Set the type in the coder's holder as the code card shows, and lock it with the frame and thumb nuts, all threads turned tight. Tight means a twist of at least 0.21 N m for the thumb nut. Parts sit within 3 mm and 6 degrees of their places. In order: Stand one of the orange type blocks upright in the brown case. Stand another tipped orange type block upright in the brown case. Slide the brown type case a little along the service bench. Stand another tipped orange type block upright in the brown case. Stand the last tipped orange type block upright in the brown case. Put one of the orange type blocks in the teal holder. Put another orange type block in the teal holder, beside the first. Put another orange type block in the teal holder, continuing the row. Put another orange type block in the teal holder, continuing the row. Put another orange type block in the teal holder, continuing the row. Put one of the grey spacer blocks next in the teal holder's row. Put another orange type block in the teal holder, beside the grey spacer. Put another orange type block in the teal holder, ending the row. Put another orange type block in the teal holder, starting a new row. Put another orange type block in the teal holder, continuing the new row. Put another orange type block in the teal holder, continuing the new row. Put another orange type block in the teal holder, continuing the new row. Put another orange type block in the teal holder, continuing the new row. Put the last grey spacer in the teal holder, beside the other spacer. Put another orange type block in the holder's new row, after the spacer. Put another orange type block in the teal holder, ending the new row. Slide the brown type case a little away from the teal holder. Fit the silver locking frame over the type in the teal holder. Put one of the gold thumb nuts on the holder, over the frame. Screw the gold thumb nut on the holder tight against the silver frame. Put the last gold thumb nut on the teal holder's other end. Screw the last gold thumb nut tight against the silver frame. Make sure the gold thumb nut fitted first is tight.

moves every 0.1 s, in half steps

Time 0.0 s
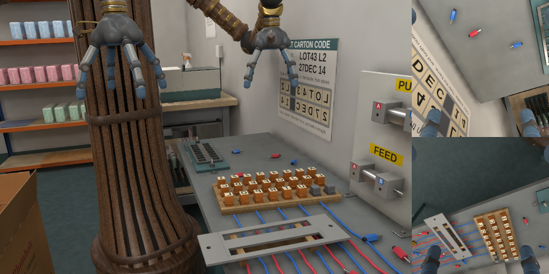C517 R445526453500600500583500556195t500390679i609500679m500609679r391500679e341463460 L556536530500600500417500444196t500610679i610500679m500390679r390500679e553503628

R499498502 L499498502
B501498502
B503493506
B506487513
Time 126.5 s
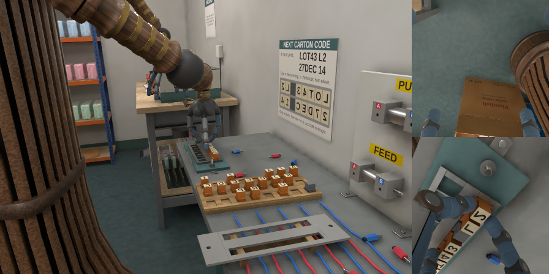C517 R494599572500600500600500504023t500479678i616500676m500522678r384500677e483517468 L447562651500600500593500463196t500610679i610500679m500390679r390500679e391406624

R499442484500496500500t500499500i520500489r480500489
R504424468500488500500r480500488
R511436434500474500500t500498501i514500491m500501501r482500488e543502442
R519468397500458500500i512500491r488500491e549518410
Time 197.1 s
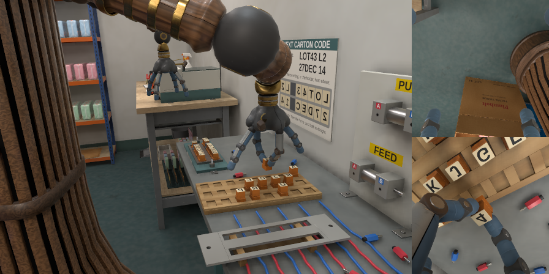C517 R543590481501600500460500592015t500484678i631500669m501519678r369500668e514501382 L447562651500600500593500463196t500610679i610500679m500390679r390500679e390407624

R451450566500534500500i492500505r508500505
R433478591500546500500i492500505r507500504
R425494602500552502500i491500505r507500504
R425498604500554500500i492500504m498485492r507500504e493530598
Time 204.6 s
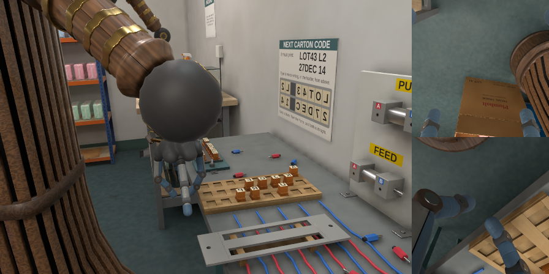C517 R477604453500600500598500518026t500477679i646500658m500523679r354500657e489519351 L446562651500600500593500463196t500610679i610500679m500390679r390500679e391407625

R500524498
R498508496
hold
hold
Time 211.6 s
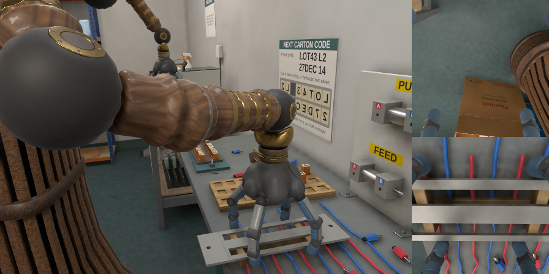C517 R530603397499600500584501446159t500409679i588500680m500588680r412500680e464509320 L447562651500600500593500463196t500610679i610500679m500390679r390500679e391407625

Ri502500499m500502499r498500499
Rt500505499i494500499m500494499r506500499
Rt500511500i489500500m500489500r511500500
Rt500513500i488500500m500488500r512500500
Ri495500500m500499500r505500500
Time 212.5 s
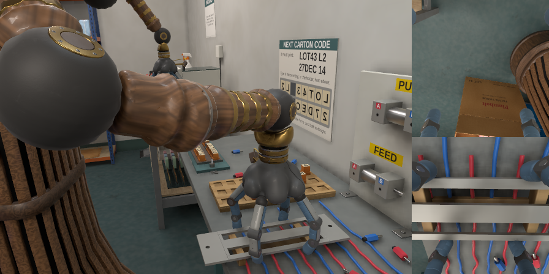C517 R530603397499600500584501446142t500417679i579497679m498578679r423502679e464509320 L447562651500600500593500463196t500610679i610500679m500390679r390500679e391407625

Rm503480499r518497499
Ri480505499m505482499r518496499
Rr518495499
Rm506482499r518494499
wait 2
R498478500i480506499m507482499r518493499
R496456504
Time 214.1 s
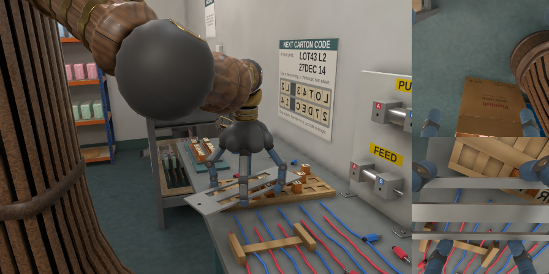C517 R520591437499600500599501484141t500417679i578497679m498578679r423501679e486507337 L447562651500600500593500463196t500610679i610500679m500390679r390500679e391407625

R468496613502464500500e566510587
R468496615502464500500i479508499m511482499r517488499e561510593
R468498615502466500500e557510601
R468496615502466498500e553506605
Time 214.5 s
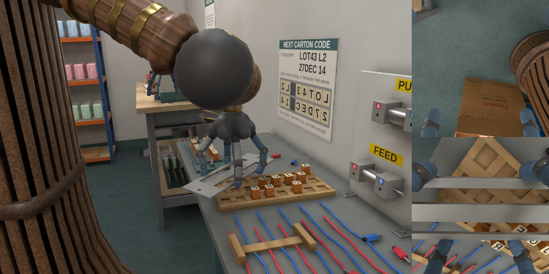C517 R513591463499600500599501511141t500417679i578497679m498578679r423501679e500509358 L447562651500600500593500463196t500610679i610500679m500390679r390500679e391407625

R468496615502464498500e549502609
R466496614502464500500t500513500i479509498r517487498e542500612
R468496615502466500500e536498616
R468496615502466500500m512483498e528496618
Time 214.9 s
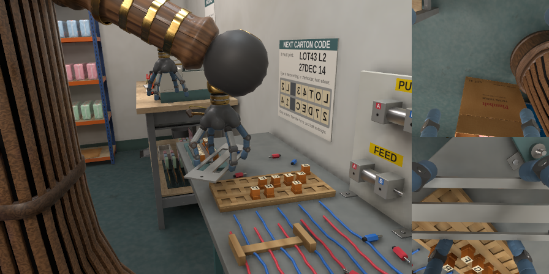C517 R507591489499600499593501537141t500417679i578497679m498578679r423501679e510509383 L447562651500600500593500463196t500610679i610500679m500390679r390500679e391407624

R470496615502466498500e522492619
R468496613502466498500i479510499m513483499e516490619
R468496615504464500500e508488619
R468496615504464500500e500486620
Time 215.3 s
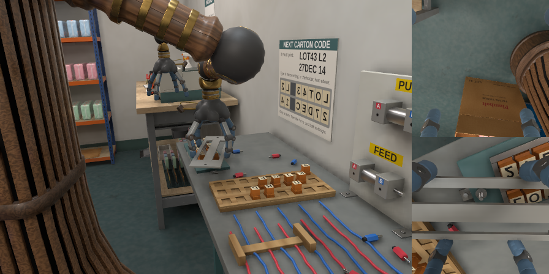C517 R500591515499600499579502561141t500417679i579497679m498578679r423501679e514507410 L447562651500600500593500463196t500610679i610500679m500390679r390500679e391407624

R470496613502466498500e492484622
R470496613502466498500e486484621
R470498611504466500500e480482617
R473502603504470500500e473484607
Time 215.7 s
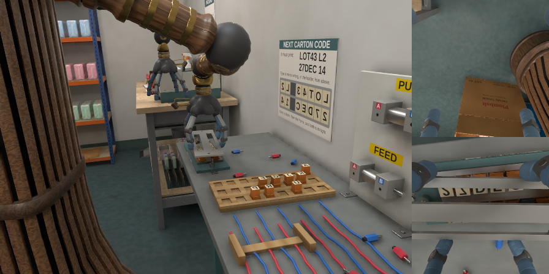C517 R494592541499600499561502580141t500417679i579497679m499578679r423501679e511503437 L447562651500600500593500463196t500610679i610500679m500390679r390500679e391407624

R483514567504480498500
R492526532504490498500
R500522506
R500506498
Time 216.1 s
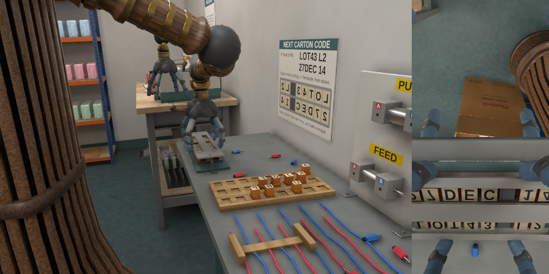C517 R492597548499600500555501584141t500417679i579497679m499578679r423501679e506504447 L447562651500600500593500463196t500610679i610500679m500390679r390500679e391406624

Ri478511498
R498496498
hold
hold
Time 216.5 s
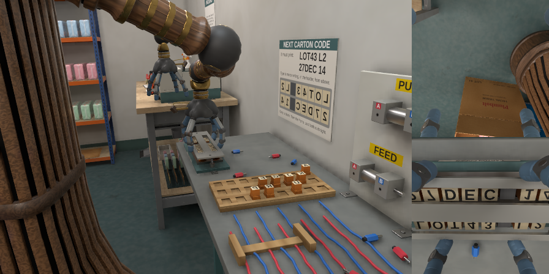C517 R492597548499600500555500584141t500417679i579497679m499578679r423501679e506504446 L447562651500600500593500463196t500610679i610500679m500390679r390500679e391406624

R502496494498498500500
R506498492
hold
hold
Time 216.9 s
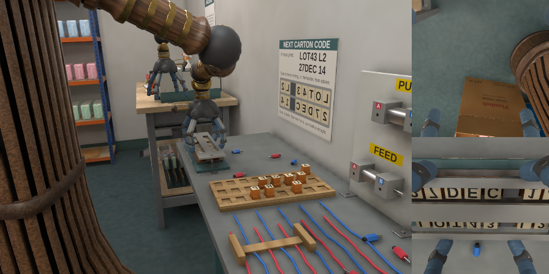C517 R493597547499600499554501584141t500417679i579497679m499578679r423501679e506504446 L447562651500600500593500463196t500610679i610500679m500390679r390500679e391406624

R498496498500498498500
Ri479512498m513482498
R498496498500500500500
R496496502
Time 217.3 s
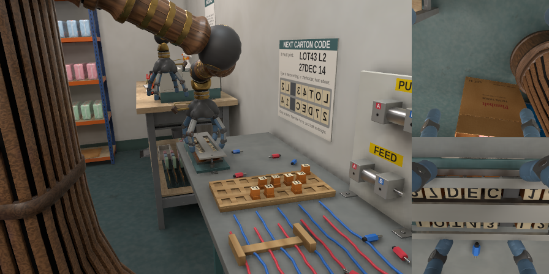C517 R493597547500600499554501584141t500417679i579498679m499578679r423501679e506504446 L447562651500600500593500463196t500610679i610500679m500390679r390500679e391406624

R496498504
R496500502
R498504500
R498504498
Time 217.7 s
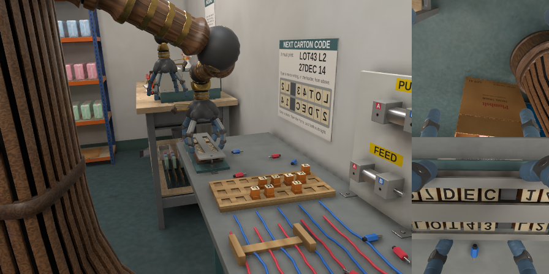C517 R493598548499600499554501584141t500417679i579498679m499578679r423501679e506504447 L447562651500600500593500463196t500610679i610500679m500390679r390500679e391406624

R498504498
R498506498
R498508498
R498508498
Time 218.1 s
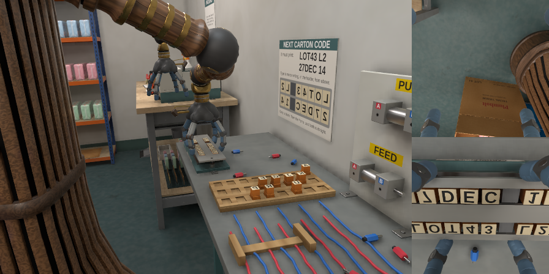C517 R493600548500600499554501584141t500417679i579498679m498578679r423501679e505506447 L447562651500600500593500463196t500610679i610500679m500390679r390500679e391406624

R498506498
R498506498
R498508498
R498506498
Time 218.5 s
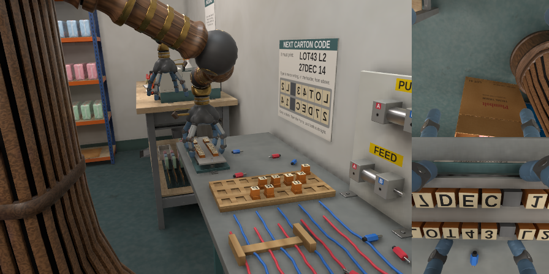C517 R493603548499600499554501584141t500417679i579498679m498578679r423501679e504507448 L447562651500600500593500463196t500610679i610500679m500390679r390500679e391406624

hold
R498496498
Rt500512500i479513498
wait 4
R498496496
hold
hold
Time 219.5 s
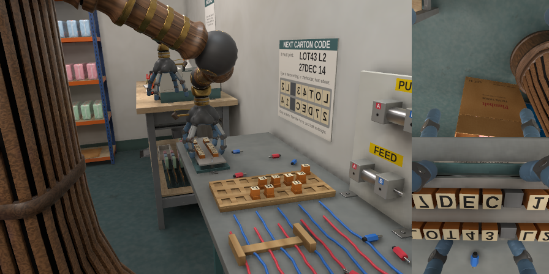C517 R493603548500600499554501584141t500417679i579498679m498578679r423501679e504507447 L447562651500600500593500463196t500610679i610500679m500390679r390500679e391406624

R498498498t500511501i480507499m507483499r515494499
Rt500505500i491504500m504493500r507496500
Rt500500499i501500500m500501500r500499500
Rt500499500r499499500
Rt500499500i502501500m501502500r498499500
Rt500498500i502501500m501502500r498499500
Rt500496500i504501500m501504500r496499500
Rt500492500i510502500m502511500r488499500
Rt500494500i510502500r489499500
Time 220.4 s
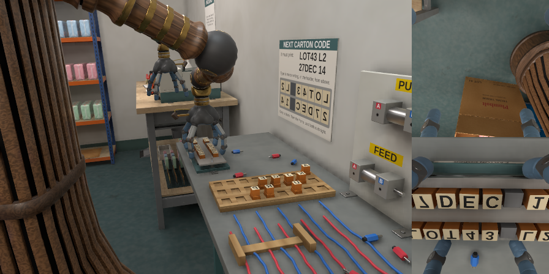C517 R493603548500600499554501584154t500410679i585498679m498584679r416501679e504507447 L447562651500600500593500463196t500610679i610500679m500390679r390500679e391406624

Rt500498500i506502500r493499500
Rt500501500m501502500
hold
Rt500506500
R498482498t500511500i494500500m500494500r505500500e506486508
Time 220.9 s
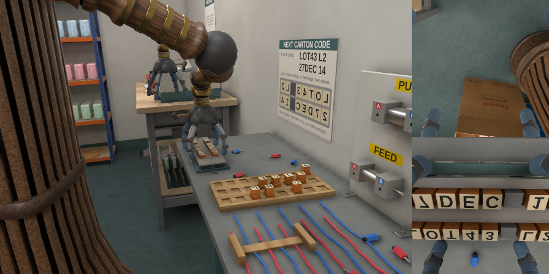C517 R493603548499600499554501584159t500412679i591500679m500591679r409500679e504507447 L447562651500600500593500463196t500610679i610500679m500390679r390500679e391406624

R498460498t500512500i489500500m500489500r511500500
R509446474i489500500m500489500r511500500
R523446439t500504500i489500500m500489500r511500500
R537462406t500503500i489500500m500489500r511500500e538486414
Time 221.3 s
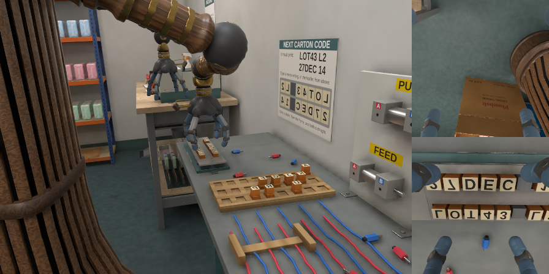C517 R496592540500600500554500584135t500422679i577500679m500577679r422500679e509503440 L447562651500600500593500463196t500610679i610500679m500390679r390500679e391406624

R546486384t500504500i488500500m500488500r511500500e535492396
R552498374t500506500i488500500m500488500r511500500e528496387
R552500374t500507500i488500500m500488500r512500500e520496385
R552500374t500510500i488500500m500488500r512500500e512494384
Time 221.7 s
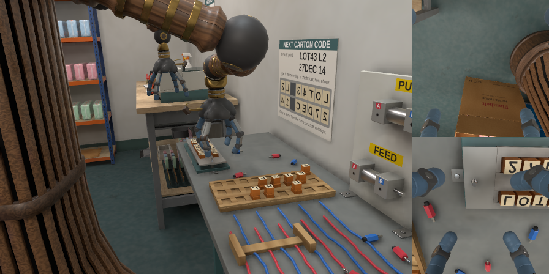C517 R508591513500600500554500584113t500430679i563500679m500563679r436500679e516502414 L447562651500600500593500463196t500610679i610500679m500390679r390500679e391407624

R550500374t500512500i488500500m500488500r512500500e506490386
R550500374t500512500i488500500m500488500r513500500e500486388
R552500374t500512500i487500500m500487500r513500500e494486390
R552500374t500512500i487500500m500487500r513500500e489482391
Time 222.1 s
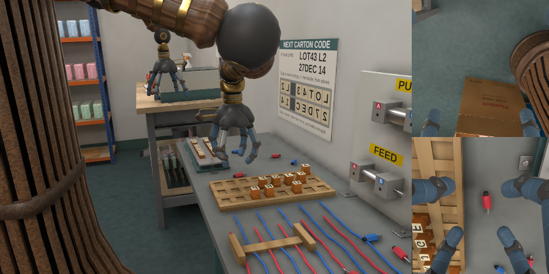C517 R520591486500600500554500584083t500445679i548500679m500548679r452500679e516499387 L447562651500600500593500463196t500610679i610500679m500390679r390500679e391407624

R552500374t500512500i487500500m500487500r513500500e483480395
R552498374t500512500i487500499m500487499r513500499e479474399
R550498376t500512500i492500499m500492499r512500499e475474405
R550498376t500512500i494500500m500494500r506500500e470476410
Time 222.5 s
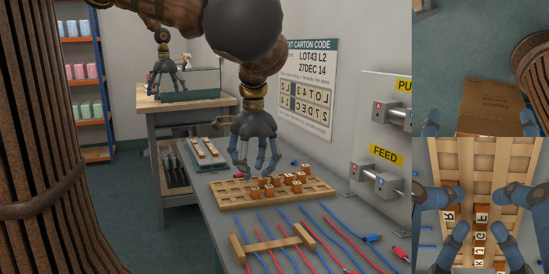C517 R531591458500600500553500585054t500461679i534500679m500534679r467500679e511494363 L447562651500600500593500463196t500610679i610500679m500390679r390500679e391407624

R550500376t500502500i499500500m500499500r501500500e466474412
R552498376t500504498i491500497m500491497r508500497e464474420
R552498376t500504500i498500500m500498500r502500500e464474426
R550500374t500504499i496500499m500496499r504500499e463474432
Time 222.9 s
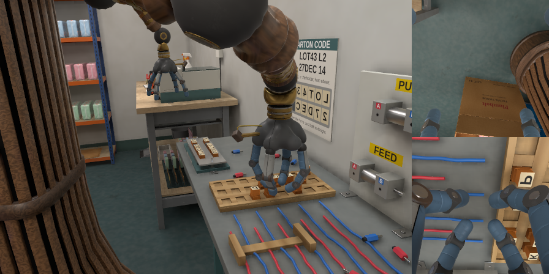C517 R543591431500600500553501584043t500467678i530500678m500530678r471500678e502488344 L447562651500600500593500463196t500610679i610500679m500390679r390500679e390407625

R550500376500500500500t500507497i491500496m500491496r510500496e461478438
R552498376t500502501i501500501m500501501r498500501e463478446
R550498376t500502500i498500499m500498499r503500499e466480454
R550498376t500496502i506500503m500506503r493500503e470482460
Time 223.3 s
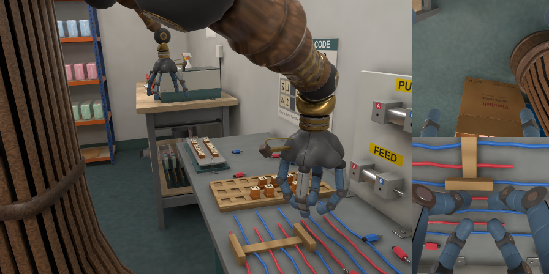C517 R555591404499600500553501585036t500471678i527500677m500527677r474500677e493483331 L447562651500600500593500463196t500610679i610500679m500390679r390500679e391407625

R550498376t500499501e474484467
R550498376e475490473
R552498376e479494479
R550500376e487494485
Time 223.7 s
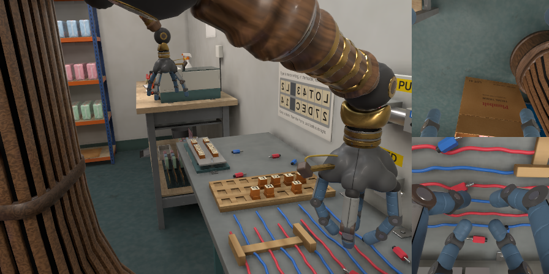C517 R566591377499600500553500585041t500469679i530500679m500530679r469500679e487481324 L447562651500600500593500463196t500610679i610500679m500390679r390500679e391407625

R550500376e489498489
R550498376e494504496
R550498376e504504504
R550500380e509504510
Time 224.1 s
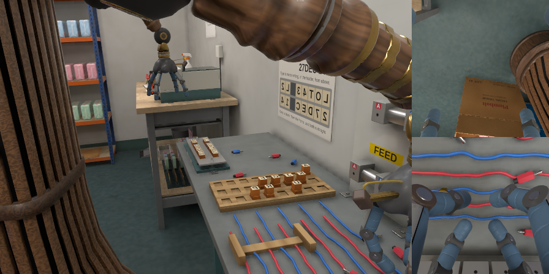C517 R578591349499600500553500585041t500469679i530500679m500530679r469500679e486481322 L447562651500600500593500463196t500610679i610500679m500390679r390500679e390407625

R546502388e515510517
R534514420e519518523
R518528455e515520523
R505526484
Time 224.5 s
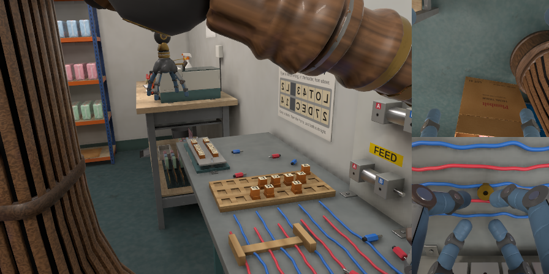C517 R585595334499600501553500584041t500469679i530500679m500530679r469500679e489484326 L447562651500600500593500463196t500610679i610500679m500390679r390500679e390407625

R500510496
hold
hold
hold
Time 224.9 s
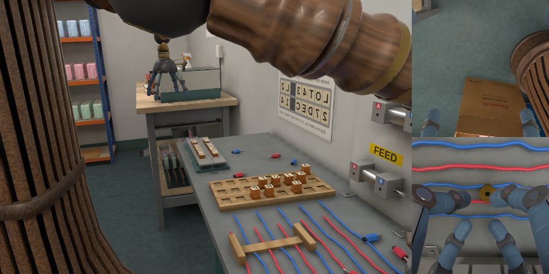C517 R585596334500600500554501584041t500469679i530500679m500530679r469500679e489485327 L447562651500600500593500463196t500610679i610500679m500390679r390500679e390407625

hold
hold
R498500502
hold
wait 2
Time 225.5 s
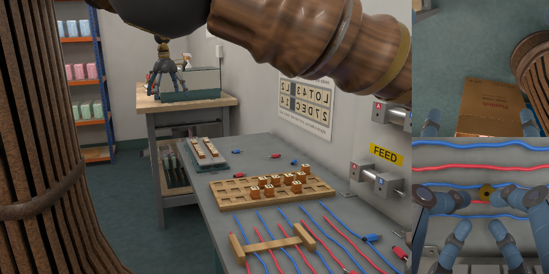C517 R585596334500600500554501584041t500469679i530500679m500530679r469500679e489485327 L447562651500600500593500463196t500610679i610500679m500390679r390500679e390407625

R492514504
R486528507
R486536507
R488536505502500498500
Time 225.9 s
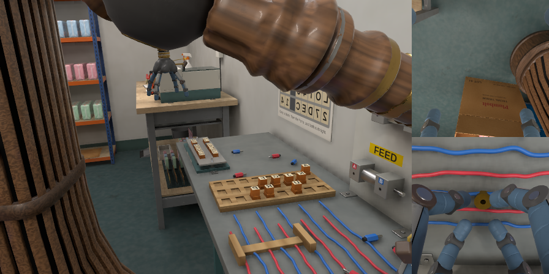C517 R583601336499600500554501584041t500469679i530500679m500530679r469500679e488488327 L447562651500600500593500463196t500610679i610500679m500390679r390500679e390407625

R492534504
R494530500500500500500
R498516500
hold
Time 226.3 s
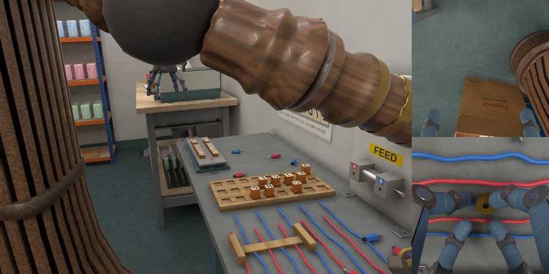C517 R582606337499600501553500585041t500469679i529499677m500530679r469500679e488492329 L446562651500600500593500463196t500610679i610500679m500390679r390500679e391407625

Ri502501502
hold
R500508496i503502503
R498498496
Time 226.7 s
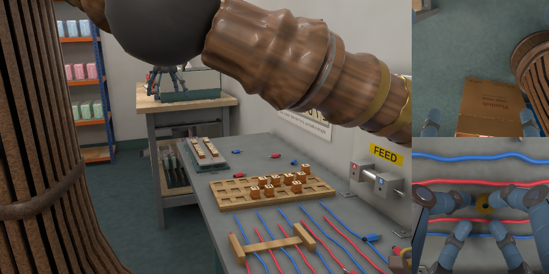C517 R582606337499600501553500585042t500469679i529499677m500530679r469500679e489492329 L446562651500600500593500463196t500610679i610500679m500390679r390500679e391407625

R498484498i503502503e499484490
R494464500i503502503e493472482
R490448501i501501501e487466475
R484456505i499500500
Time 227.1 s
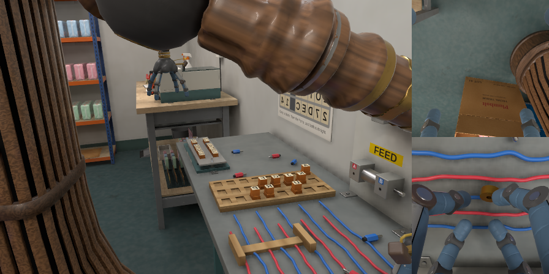C517 R581600337500600500554500584042t500469679i533501681m500530679r469500679e486486325 L447562651500600500593500463196t500610679i610500679m500390679r390500679e391407625

R482474505i498499498
R488488503i498499498
hold
hold
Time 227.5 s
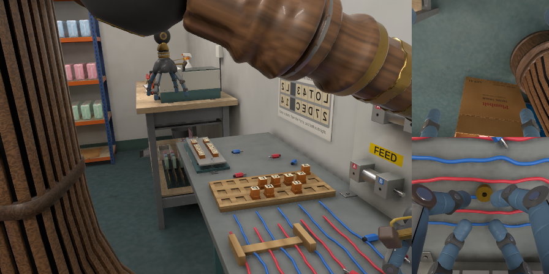C517 R579596338500600500553500585042t500469679i531500679m500530679r469500679e484484322 L446562651500600500593500463196t500610679i610500679m500390679r390500679e390407625

hold
R494512502
R488528505
R486536505
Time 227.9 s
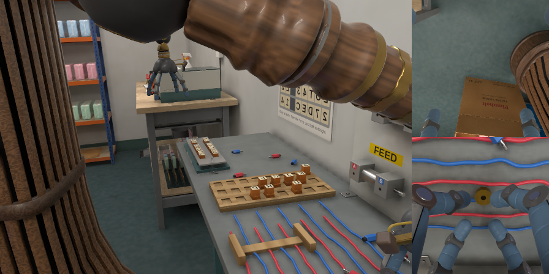C517 R578599338500600500554500584042t500469679i531500679m500530679r469500679e484486323 L447562651500600500593500463196t500610679i610500679m500390679r390500679e390407625

R488538501
R492536500
R496530500e507514512
R498516500
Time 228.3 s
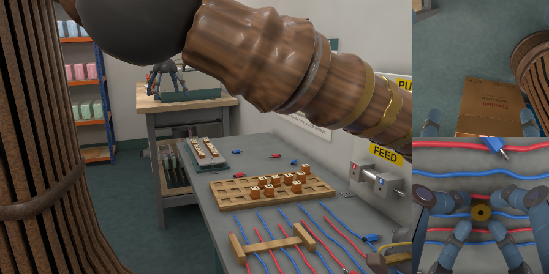C517 R576607339500600500554500584042t500469679i531500679m500530679r469500679e484491325 L447562651500600500593500463196t500610679i610500679m500390679r390500679e390407625

hold
hold
Rt500503500i497500500m500497500r503500500
Rt500505500i495500500m500495500r505500500
Rt500505500i495500500m500495500r505500500
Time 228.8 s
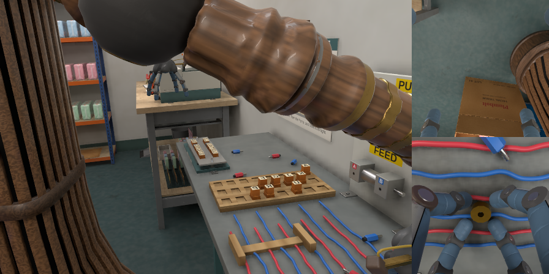C517 R576608339500600500554500584037t500472679i529500679m500528679r471500679e484490325 L447562651500600500593500463196t500610679i610500679m500390679r390500679e390407625

Rt500505500i494500500m500495500r505500500
Rt500505500i494500500m500495500r505500500
Rt500505500i494500500m500495500r505500500
Rt500505500i494500500m500494500r506500500
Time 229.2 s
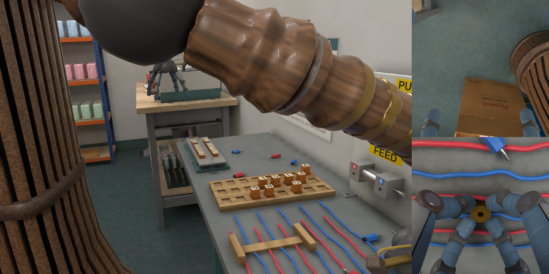C517 R577608339500600500554500584025t500478679i522500679m500523679r477500679e484490325 L447562651500600500593500463196t500610679i610500679m500390679r390500679e390407625

Rt500501500i499500500m500499500r503500500
Rt500504498i494500497m500494497r505500497
Rt500507496i490500494m500490494r509500494
R498496500t500509495i487500493m500487493r512500493
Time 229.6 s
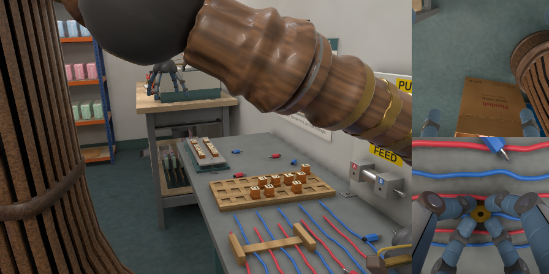C517 R577608339500600500554500584023t500479679i521500679m500522679r478500679e484490325 L447562651500600500593500463196t500610679i610500679m500390679r390500679e390407625

R498478498
R498454500
R496430504500498500500
R491418516500490500500e493452478
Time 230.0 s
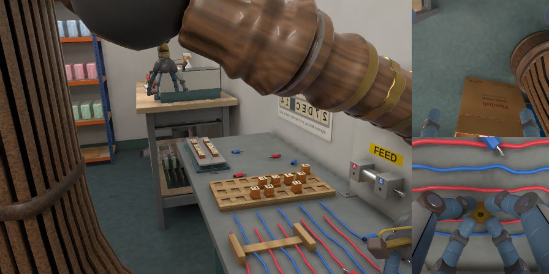C517 R576599339500600500553500585022t500480679i521500679m500522679r479500679e483486321 L447562651500600500593500463196t500610679i610500679m500390679r390500679e390407625

R476432549500470500500e493452480
R460456584502450500500e497464486
R451478608502436502500e504476496
R448492618500430502500e510486505
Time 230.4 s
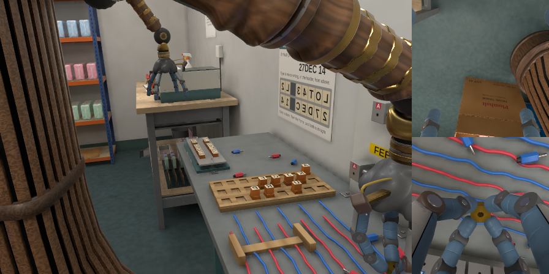C517 R569588356500600500522500598022t500480679i521500679m500521679r479500679e481476317 L446562651500600500593500463196t500610679i610500679m500390679r390500679e390407625

R446498621500428502500e515492511
R444498621502428502500e523494517
R444498619502428502500e531492524
R446498619502428500500e537494530
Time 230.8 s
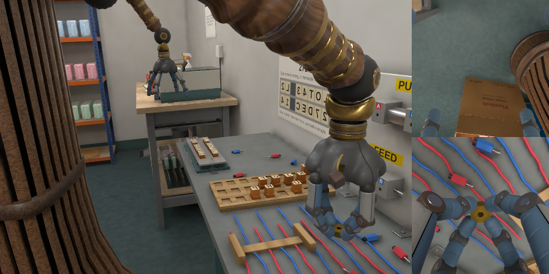C517 R557588383500600499467501594022t500480679i521500679m500521679r479500679e486474320 L447562651500600500593500463196t500610679i610500679m500390679r390500679e391407625

R446496619502430500500e542496536
R444496619500430502500e548498544
R444498619502430502500e551500553
R446498619502430502500e555496559
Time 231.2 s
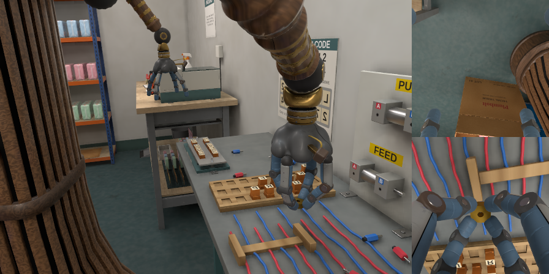C517 R545587410500600499422500563022t500480679i521500679m500521679r479500679e496473330 L447562651500600500593500463196t500610679i610500679m500390679r390500679e391407625

R444498617502430500500e557498567
R444496617502428500500e556498573
R446496617502428500500e558498583
R446496619500430500500
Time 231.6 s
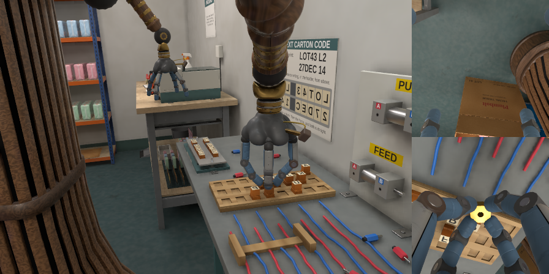C517 R534587436500600500401500513022t500480679i521500679m500522679r479500679e508472346 L447562651500600500593500463196t500610679i610500679m500390679r390500679e391407625

R444496619500430500500
R446496617502430500500
R446496617502430502500e544500612
R444496617500430500500e540498618
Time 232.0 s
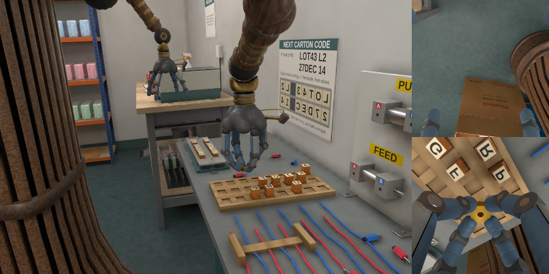C517 R522586463500600499409499459022t500480679i521500679m500522679r479500679e519472369 L447562651500600500593500463196t500610679i610500679m500390679r390500679e391407624

R444496617502430500500e532500624
R444496617502430500500e524502623
R446496617502430500500e518496629
R446496617502430500500
